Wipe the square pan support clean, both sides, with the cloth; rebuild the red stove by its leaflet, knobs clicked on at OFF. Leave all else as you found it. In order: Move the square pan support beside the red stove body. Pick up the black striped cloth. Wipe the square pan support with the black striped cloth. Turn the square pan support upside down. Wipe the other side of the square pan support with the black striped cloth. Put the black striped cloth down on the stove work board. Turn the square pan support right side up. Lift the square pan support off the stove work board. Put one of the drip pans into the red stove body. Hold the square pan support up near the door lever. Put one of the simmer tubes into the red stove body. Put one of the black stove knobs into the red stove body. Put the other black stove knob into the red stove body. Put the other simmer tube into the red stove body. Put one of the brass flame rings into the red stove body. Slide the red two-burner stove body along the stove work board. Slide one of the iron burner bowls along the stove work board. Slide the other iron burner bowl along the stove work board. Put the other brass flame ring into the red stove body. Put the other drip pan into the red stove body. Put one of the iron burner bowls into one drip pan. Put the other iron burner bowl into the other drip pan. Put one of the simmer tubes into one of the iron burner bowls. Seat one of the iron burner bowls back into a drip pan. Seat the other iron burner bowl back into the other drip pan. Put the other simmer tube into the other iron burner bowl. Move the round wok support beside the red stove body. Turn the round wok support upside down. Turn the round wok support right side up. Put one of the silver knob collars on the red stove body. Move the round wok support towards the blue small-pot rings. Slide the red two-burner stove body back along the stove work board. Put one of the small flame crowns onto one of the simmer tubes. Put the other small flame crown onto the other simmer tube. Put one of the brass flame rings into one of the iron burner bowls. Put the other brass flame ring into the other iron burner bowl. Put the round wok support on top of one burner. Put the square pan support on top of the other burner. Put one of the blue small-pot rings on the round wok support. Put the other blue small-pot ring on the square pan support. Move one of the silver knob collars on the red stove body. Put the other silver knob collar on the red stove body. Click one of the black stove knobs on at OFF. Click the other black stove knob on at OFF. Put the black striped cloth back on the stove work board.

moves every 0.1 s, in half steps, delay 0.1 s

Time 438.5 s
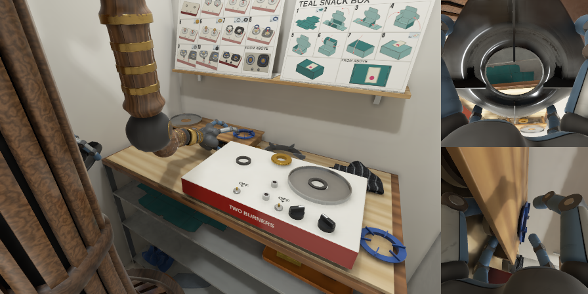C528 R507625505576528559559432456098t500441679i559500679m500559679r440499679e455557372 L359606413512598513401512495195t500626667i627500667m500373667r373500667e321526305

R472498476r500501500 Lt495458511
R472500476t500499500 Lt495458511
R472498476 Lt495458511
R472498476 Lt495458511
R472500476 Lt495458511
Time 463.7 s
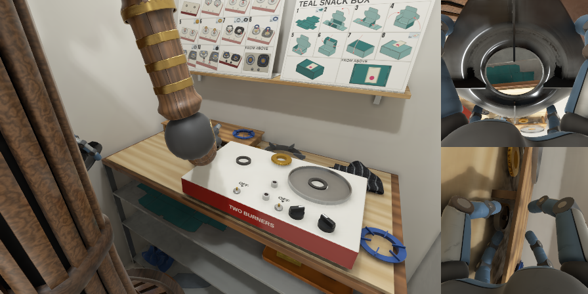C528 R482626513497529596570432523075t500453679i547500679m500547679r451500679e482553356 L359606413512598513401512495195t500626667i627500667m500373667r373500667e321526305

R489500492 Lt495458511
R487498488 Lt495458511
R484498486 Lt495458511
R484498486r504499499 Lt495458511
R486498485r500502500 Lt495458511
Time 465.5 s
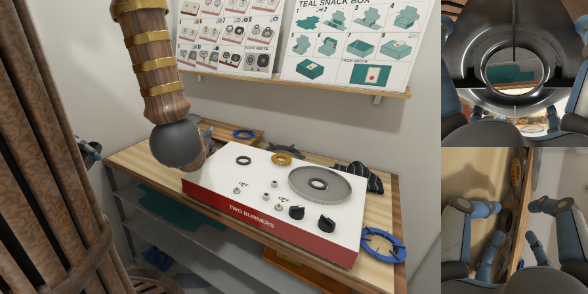C528 R474626506497529596570432523075t500452679i547500679m500547679r453500679e476553349 L359606413512598513401512495195t500626667i627500667m500373667r373500667e321526305

R496494497502502499500t500485500i516500500m500516500r484500500 Lt495458511
R494492496504502500500t500483500i517500500m500518500r482500500 Lt495458511
R494490496504504500500t500483500i518500500m500518499r479500499 Lt495458511
R493488495504504500500t500483500i518500500m500518500r474499499 Lt495458511
R493488495507504501500t500483500i519500500m500518500r469498497 Lt495458511
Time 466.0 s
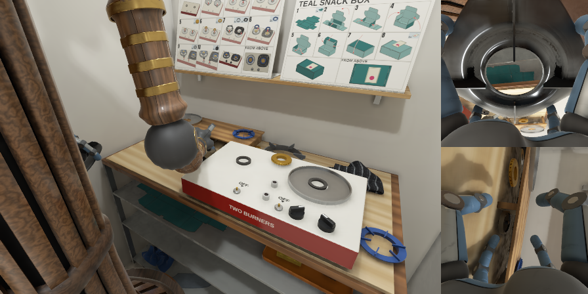C528 R473625506499527596570432520118t500430679i568500679m500568679r434501679e473554348 L359606413512598513401512495195t500626667i627500667m500373667r373500667e321526305

R492488493507504501500t500483500i518500500m500518500r467498496 Lt495458511
R492488493505504502500t500487500r471497496 Lt495458511
R492490493505504502500t500490499r478496495 Lt495458511
R492492493507506501500r485496496 Lt495458511
R492490493t500501500r490495497 Lt495458511
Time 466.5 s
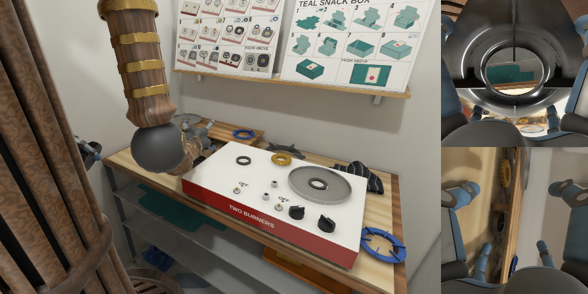C528 R471620504502522598570430514164t500407679i591500679m500591679r401503678e467554345 L359606413512598513401512495195t500626667i627500667m500373667r373500667e321526305

R493488495505504502500r494495499 Lt495458511
R494490496505504502500r499496500 Lt495458511
R495492498505504502500r504497501 Lt495458511
R496494502r509499502 Lt495458511
R503500505503502501500r512502503 Lt495458511
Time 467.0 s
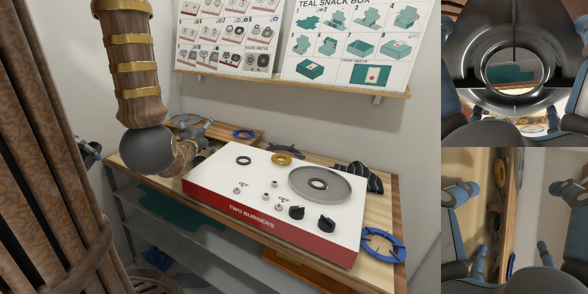C528 R469618503506517598571430508164t500408679i591500679m500591679r394497676e463554344 L359606413512598513401512495195t500626667i627500667m500373667r373500667e321526305

R505504509r510503502 Lt495458511
R508506512r507502502 Lt495458511
R511506512r504501501 Lt495458511
R514506513 Lt495458511
R514504518 Lt495458511
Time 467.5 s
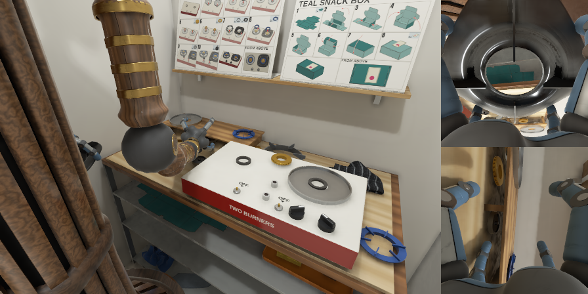C528 R471619506507516599571430506164t500408679i591500679m500591679r408500679e463555347 L359606413512598513401512495195t500626667i627500667m500373667r373500667e321526305

R514502522 Lt495458511
R515502521 Lt495458511
R516500523 Lt495458511
R516498523 Lt495458511
R515500521 Lt495458511
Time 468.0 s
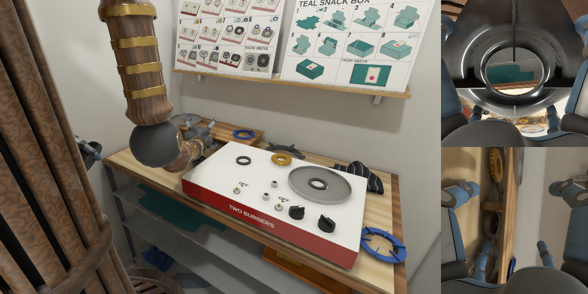C528 R475620512506515599571430506164t500408679i591500679m500591679r408500679e464556353 L359606413512598513401512495195t500626667i627500667m500373667r373500667e321526305

R514498522 Lt495458511
R511498521 Lt495458511
R510500520 Lt495458511
R510498520 Lt495458511
R506498520 Lt495458511
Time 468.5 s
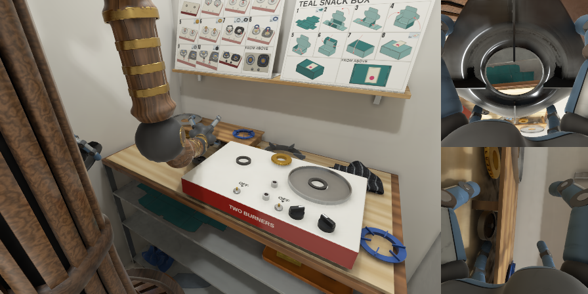C528 R479620518506516599572430506164t500408679i591500679m500591679r408500679e465556360 L359606413512598513401512495195t500626667i627500667m500373667r373500667e321526305

R502500517 Lt495458511
R498498514 Lt495458511
R497496511 Lt495458511
R495498507 Lt495458511
R496500505 Lt495458511
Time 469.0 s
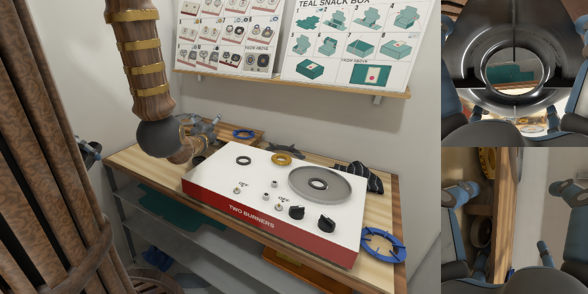C528 R479620523506516599571430506164t500408679i591500679m500591679r408500679e464556364 L359606413512598513401512495195t500626667i627500667m500373667r373500667e321526305

R496500502 Lt495458511
R498498501 Lt495458511r563500512
Lt495458511
Lt495458511
R499498498 Lt495458511
Lt495458511
R498498496 Lt495458511
R497498495 Lt495458511
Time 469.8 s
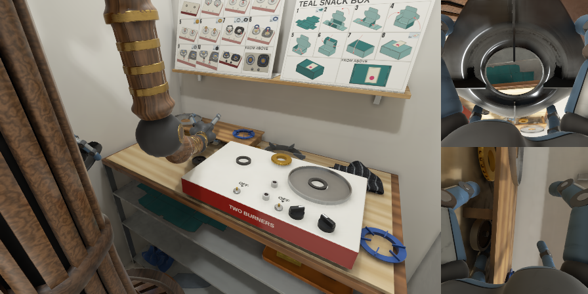C528 R478620524507516599572430506164t500408679i591500679m500591679r408500679e463556365 L359606413512598513401512495195t500626667i627500667m500373668r373500667e321526305

R496498493 Lt495458511
R494498488 Lt495458511
R494498483 Lt495458511r563499512
R493498481 Lt495458511
R492498480 Lt495458511
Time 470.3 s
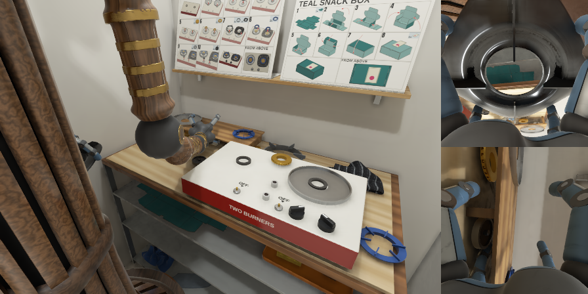C528 R477620522507516599571430506164t500408679i591500679m500591679r408501679e464556363 L359606413512598513401512495195t500626667i627500667m500373667r373500667e321526305

R490498480501500497500 Lt495458511
R489500479r502499500 Lt495458511
R490498480500500500500 Lt495458511
R490498480r502498500 Lt495458511
R489498479 Lt495458511
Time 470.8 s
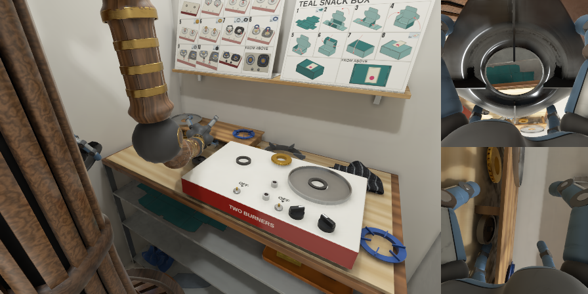C528 R475620517507516599571429506164t500408679i591500679m500591679r407501679e464556358 L359606413512598513401512495195t500626667i627500667m500373667r373500667e321526305

R491500478 Lt495458511
R490498480r502499500 Lt495458511
R488498481r501500500 Lt495458511
R490500480r500501500 Lt495458511
R491500482r499501500 Lt495458511
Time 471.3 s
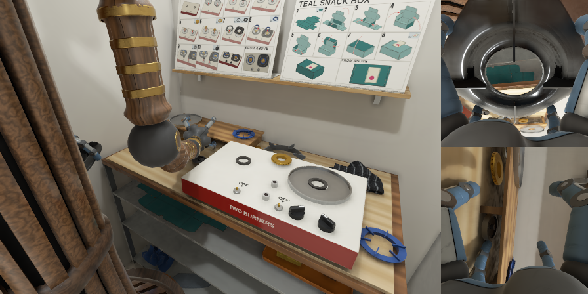C528 R472620511507516598571430506164t500408679i591500679m500591679r409499679e463556353 L359606413512598513401512495195t500626667i627500667m500373667r373500667e321526305

R491498487 Lt495458511
R493498490 Lt495458511
R495498491 Lt495458511
Lt495458511
R500500496 Lt495458511
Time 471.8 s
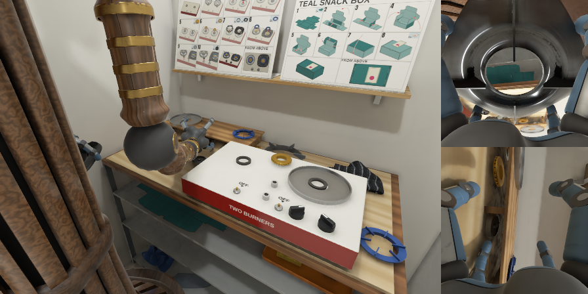C528 R470620508507516599571430506164t500408679i591500679m500591679r409500679e463555349 L359606413512598513401512495195t500626667i627500667m500373667r373500667e321526305

Lt495458511
Lt495458511
Lt495458511
Lt495458511
Lt495458511
R495494498496500502500 Lt495458511
R489488497492498502500 Lt495458511
R481480498483494502500 Lt495458511
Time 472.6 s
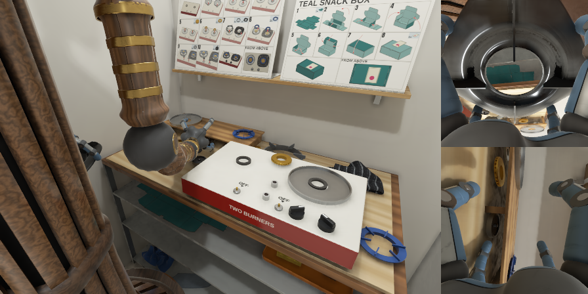C528 R470620507507517598571430507164t500408679i591500679m500591679r408500679e462555349 L359606413512598513401512495195t500626667i627500667m500373667r373500667e321526305

R474476502476492501500 Lt495458511
R473476514471494501500 Lt495458511
R474480524471494501500 Lt495458511
R481484525478496500500 Lt495458511
R489490517487496500500 Lt495458511
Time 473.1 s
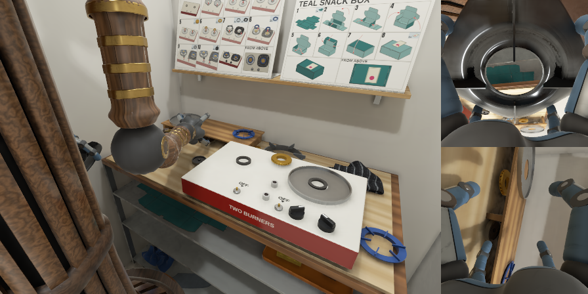C528 R464615510501538593571435526164t500408679i591500679m500592679r408500679e457555347 L359606413512598513401512495195t500626667i627500667m500373667r373500667e321526305

R495496507494498501500 Lt495458511
Lt495458511
Lt495458511
Lt495458511
R500500500 Lt495458511
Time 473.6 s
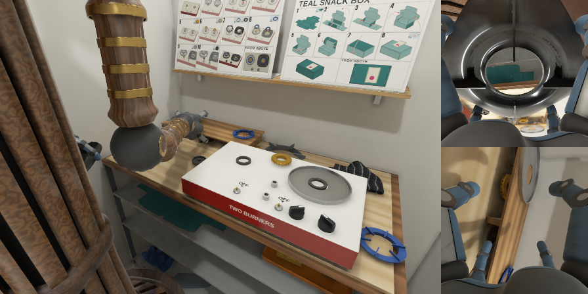C528 R462614512500544590571437531164t500408679i591500679m500592679r408500679e456555349 L359606413512598513401512495195t500626667i627500667m500373667r373500667e321526305

R500500504 Lt495458511
R501502511 Lt495458511
R502506517499500498500 Lt495458511
R502508521 Lt495458511
R502508521 Lt495458511
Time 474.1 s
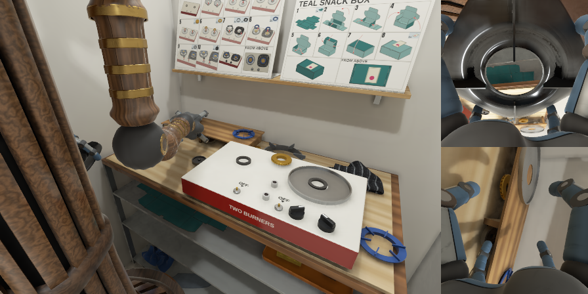C528 R462615515500544590571436531164t500408679i591500679m500592679r408500679e456556351 L359606413512598513401512495195t500626667i627500667m500373667r373500667e321526305

R503508519 Lt495458511
R503508514 Lt495458511
R502508508 Lt495458511
R502506504 Lt495458511
R501504502 Lt495458511
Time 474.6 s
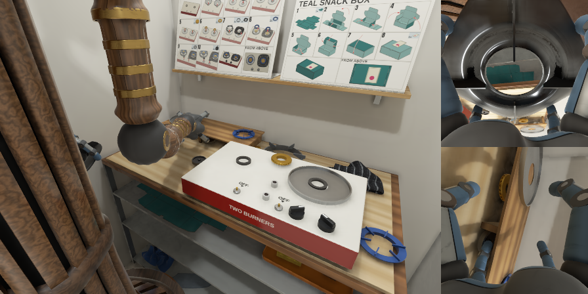C528 R463618520500544590570436531164t500408679i591500679m500592679r409501679e456556357 L359606413512598513401512495195t500626667i627500667m500373667r373500667e321526305

R499502498 Lt495458511
R495502496r498498500 Lt495458511
R493500490r497497500 Lt495458511
R490500485 Lt495458511
R486500478 Lt495458511
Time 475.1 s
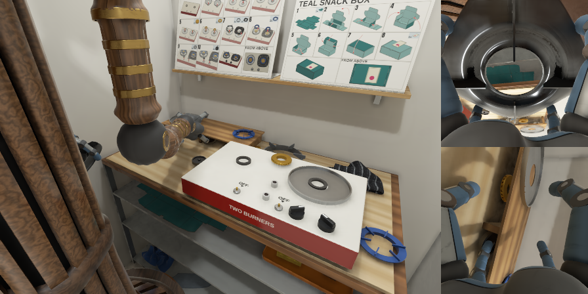C528 R462618519500544590570436531164t500408679i591500679m500592679r409501679e456556357 L359606413512598513401512495195t500626667i627500667m500373667r373500667e321526305

R481500472 Lt495458511
R478498466r498497499 Lt495458511
R477496464 Lt495458511
R474500462 Lt495458511
R473500460 Lt495458511
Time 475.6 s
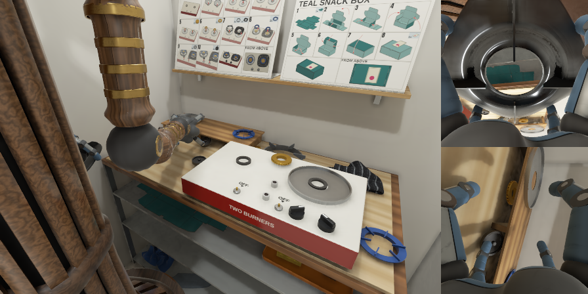C528 R457618510500544590570436531164t500408679i591500679m500592679r408499679e454555349 L359606413512598513401512495195t500626667i627500667m500373667r373500667e321526305

R473500460r499499500 Lt495458511
R474498462 Lt495458511
R477500464 Lt495458511
R481500472 Lt495458511
R486498480 Lt495458511
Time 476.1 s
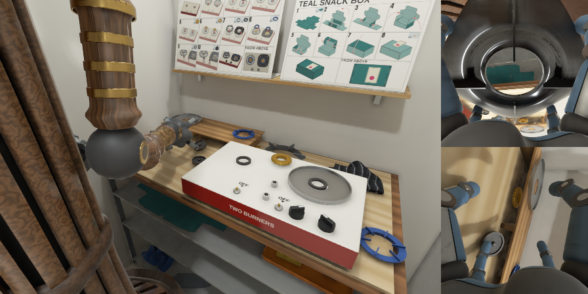C528 R450618500500544590570436531164t500408679i591500679m500592679r407499679e449553340 L359606413512598513401512495195t500626667i627500667m500373667r373500667e321526305

R492500488r500499500 Lt495458511
R496502493r500499500 Lt495458511
Rr501500500 Lt495458511
Lt495458511
Lt495458511
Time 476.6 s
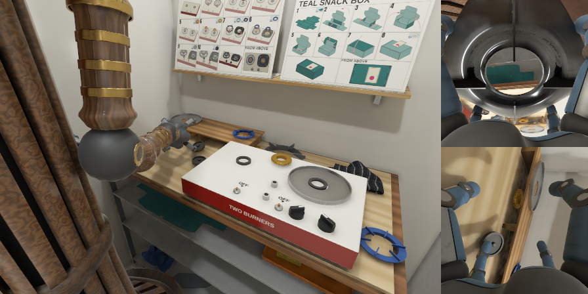C528 R448618498500544590570436531164t500408679i591500679m500592679r408500679e448553337 L359606413512598513401513495195t500626667i627500667m500373667r373500667e321526305

Lt495458511
Lt495458511
R502500499 Lt495458511
Lt495458511
Rr499498500 Lt495458511
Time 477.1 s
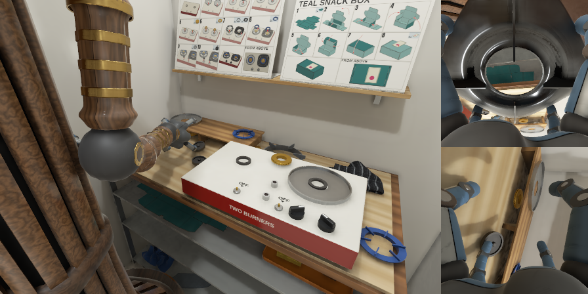C528 R448618498500544590570436531164t500408679i591500679m500592679r409501679e448553337 L359606413512598513401513495195t500626667i627500667m500373667r373500667e321526305

Lt495458511
Lt495458511
Rr498498500 Lt495458511
Lt495458511
R502498499 Lt495458511
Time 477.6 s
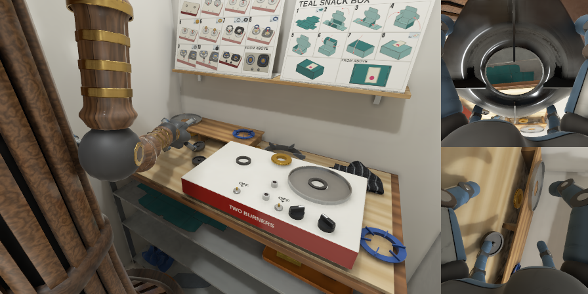C528 R448618498500544590570436531164t500408679i591500679m500592679r409500679e448553337 L359606413512598513401513495195t500626667i627500667m500373667r373500667e321526305

R502492499 Lt495458511
R500484500501500497500 Lt495458511
R496474502501498493500 Lt495458511
R494466505500494482500r499500500 Lt495458511
R492460511501490466500r500501500 Lt495458511
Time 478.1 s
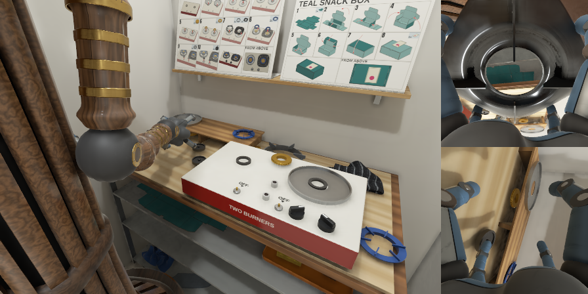C528 R448614499501544590567433532164t500408679i591500679m500592679r407499679e447552336 L359606413512598513401512495195t500626667i627500667m500373667r373500667e321526305

R488458520502484447500r501501500 Lt495458511
R483462524500478430500r501501500 Lt495458511
R481464528500474417500 Lt495458511
R481466530498474413500 Lt495458511
R480468531498474413500 Lt495458511
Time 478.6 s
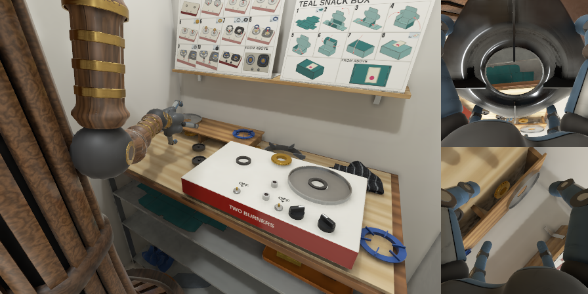C528 R444604505510541591509409540164t500408679i591500679m500592679r408500679e443553339 L359606413512598513401512495195t500626667i627500667m500373667r373500667e321526305

R480474531494476413500 Lt495458511
R481478530491478412500 Lt495458511
R481480530490478411500 Lt495458511
R481484530488478412500 Lt495458511
R481488530487480412500 Lt495458511
